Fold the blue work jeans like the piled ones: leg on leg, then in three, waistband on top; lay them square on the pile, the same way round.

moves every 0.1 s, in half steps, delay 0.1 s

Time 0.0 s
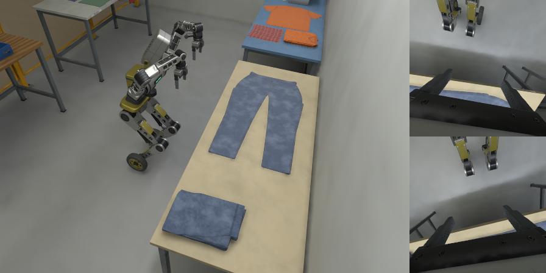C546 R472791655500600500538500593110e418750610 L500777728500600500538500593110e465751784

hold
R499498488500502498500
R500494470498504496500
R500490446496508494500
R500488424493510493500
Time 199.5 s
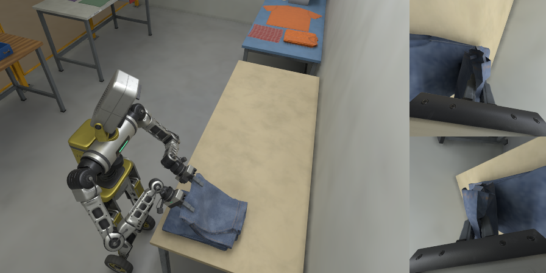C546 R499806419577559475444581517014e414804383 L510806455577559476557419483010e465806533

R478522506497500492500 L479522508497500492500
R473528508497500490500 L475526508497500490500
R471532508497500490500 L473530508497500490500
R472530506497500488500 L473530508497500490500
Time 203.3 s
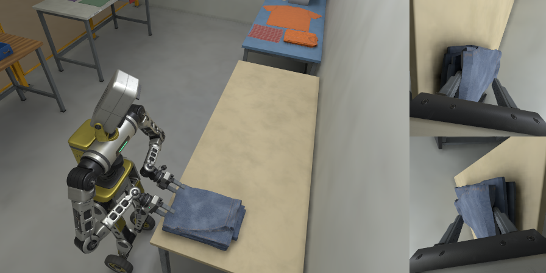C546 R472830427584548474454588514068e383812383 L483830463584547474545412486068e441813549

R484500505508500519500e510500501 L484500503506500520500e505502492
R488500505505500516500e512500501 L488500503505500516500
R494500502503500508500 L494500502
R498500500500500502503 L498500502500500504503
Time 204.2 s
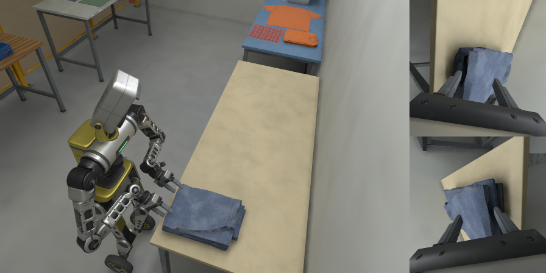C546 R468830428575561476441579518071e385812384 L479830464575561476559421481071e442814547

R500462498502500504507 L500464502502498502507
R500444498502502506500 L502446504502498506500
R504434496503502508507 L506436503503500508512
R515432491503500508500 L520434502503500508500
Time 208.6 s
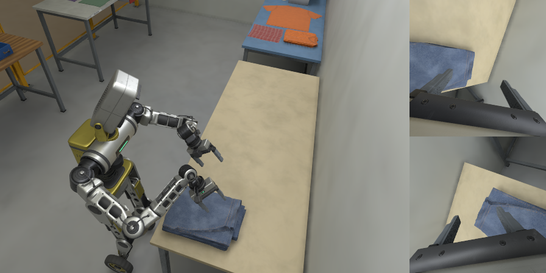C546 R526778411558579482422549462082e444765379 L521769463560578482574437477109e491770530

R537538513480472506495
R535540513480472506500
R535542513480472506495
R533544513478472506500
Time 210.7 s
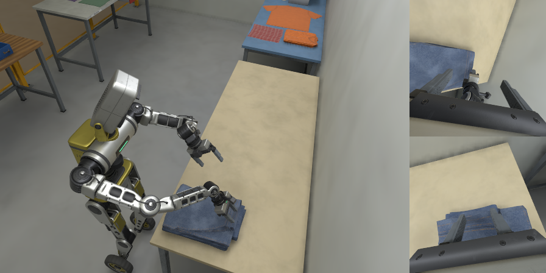C546 R551820421558579481470500405055e453770403 L521769463560578482574437477109e491770530

R500512502
R500512502
R500512500
R500512500
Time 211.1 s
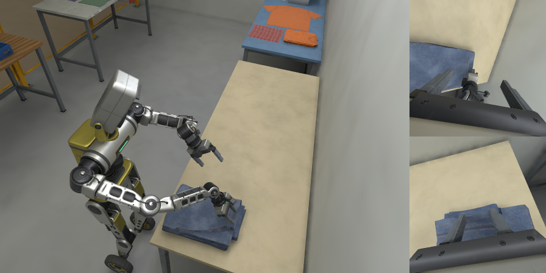C546 R551823421558579482470500405055e453770404 L521769463560578482574437477109e491770530

R500512500
R500512500
R500510500
R500510500
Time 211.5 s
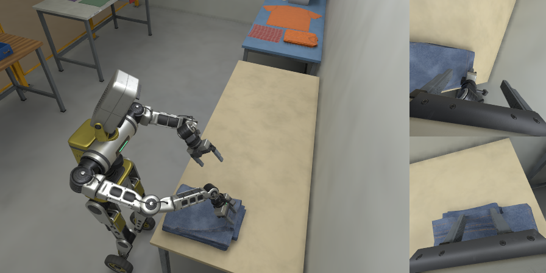C546 R551826421558579482470500405055e453771405 L521769463560578482574437477109e491770530

R500512500
R500512500
R500512500
R500512500
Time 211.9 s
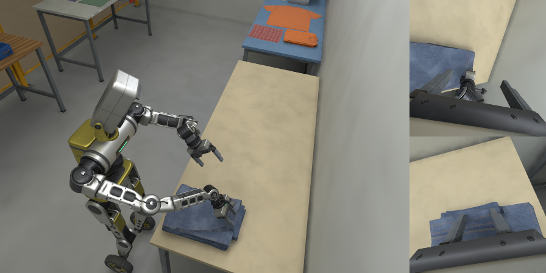C546 R551828421558579481470500405055e453772406 L521769463560578482574437477109e491770530

R500512500500500500497
R500512500500500500496
R500512500
R500512500500500500503
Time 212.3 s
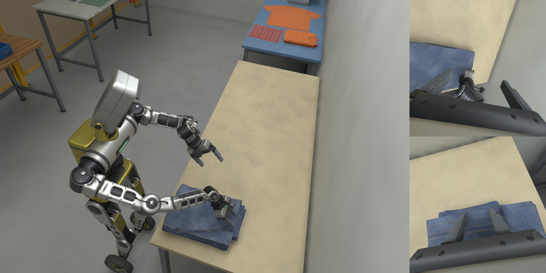C546 R551830421558579481470499405051e453773407 L521769463560578482574437477109e491770530

R500512500
R500512500
R498512500
R498514500
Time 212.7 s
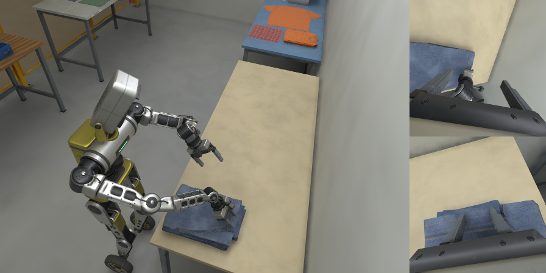C546 R551832421558579481470500405054e453774408 L521769463560578482574437477109e491770530

R498516500
R498516500
R498514500
R500500500
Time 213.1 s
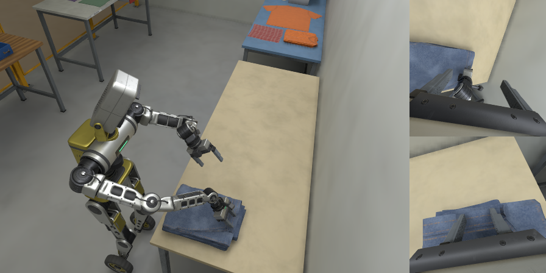C546 R552834421559579481470500405054e453775409 L521769463560578482574437477109e491770530

hold
hold
hold
hold
hold
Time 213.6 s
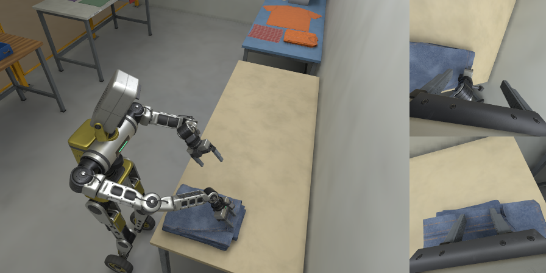C546 R552833421558579481470499405054e453774409 L521769463560578482574437477109e491770530

R498488500
R498466500500500502503
R498442500
R496426498500500500510
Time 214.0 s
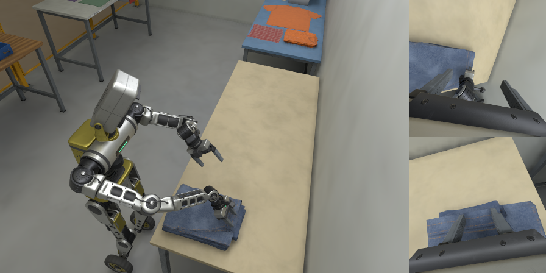C546 R551829421558580481470499405057e453773407 L521769463560578482574437477109e491770530

R486424495
R473428492500500500511
R457432490
R447432486500500500510
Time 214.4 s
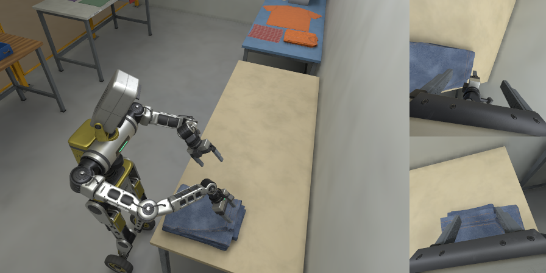C546 R547813420558579481470499405078e452769397 L521769463560578482574437477109e491770530

R441434485
R441438485500500500507
R443440485
R443440485500500502506
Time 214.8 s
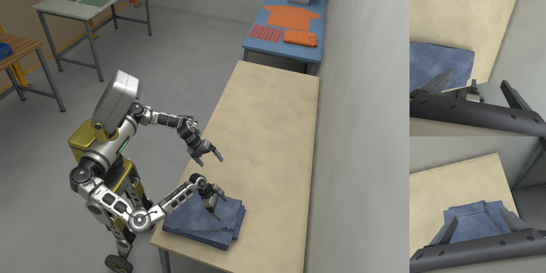C546 R534799417558579481470499404095e447766384 L521769463560578482574437477109e491770530

R443442485
R443444485500500502506
R441446485
R441450485500502500503
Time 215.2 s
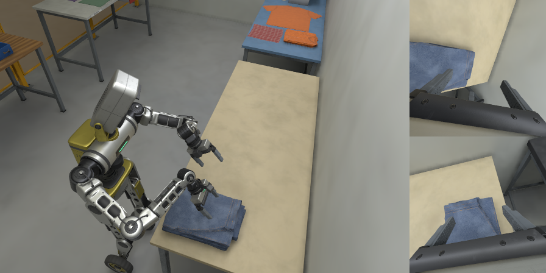C546 R522786414558579482471499404107e442762375 L521769463560578482574437477109e491770530

R451458486
R463470491
R482486496
hold
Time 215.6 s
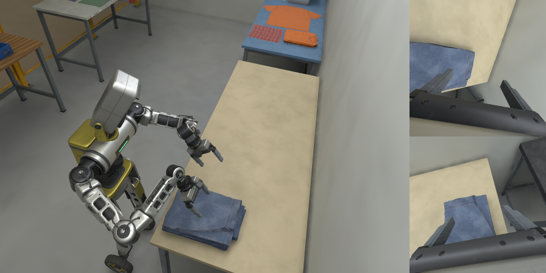C546 R512778412558579481470499405110e438759369 L521769463560578482574437477109e491770530

hold
R500500500
hold
hold
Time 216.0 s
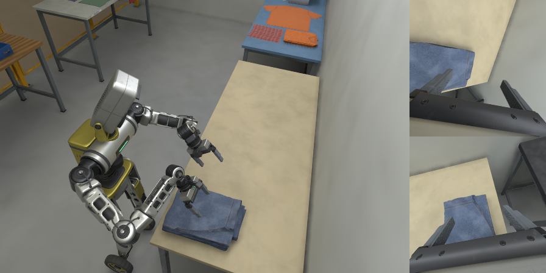C546 R512778411558579481470499405110e438758368 L521769463560578482574437477109e491770530

hold
hold
hold
hold
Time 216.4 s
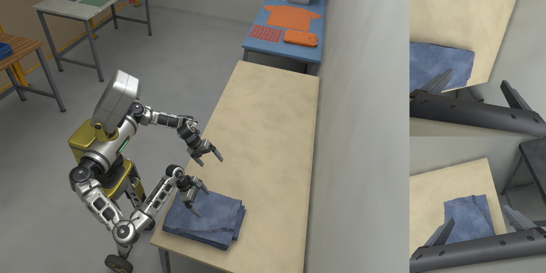C546 R512778411558579481470499405110e438758368 L521769463560578482574437477109e491770530

hold
hold
hold
hold
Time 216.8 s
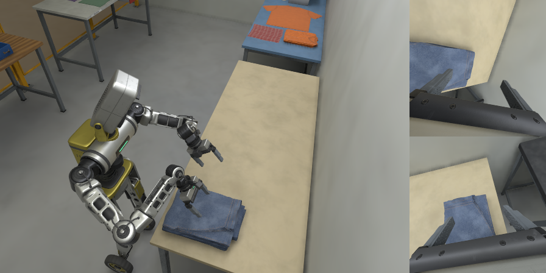C546 R512778411558579481470499405110e438758368 L521769463560578482574437477109e491770530

done
